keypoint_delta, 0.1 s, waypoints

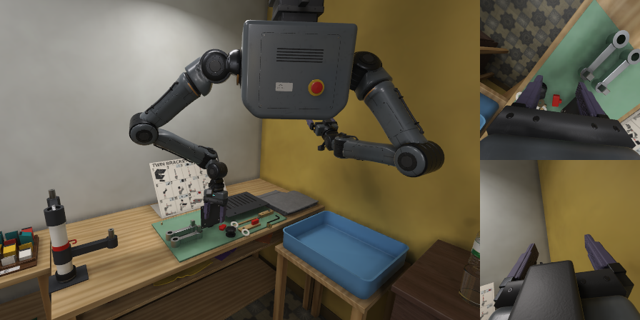R 392 107 1221, -10 -39 92, 99 -6 9, 94. L -99 521 959, -5 99 -13, -92 1 40, 66. Base. Camera 1394, 1 26 97, 100 -2 0

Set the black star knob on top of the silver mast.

R500498500500503500500503500 L554527524503500511503501511 B500500500
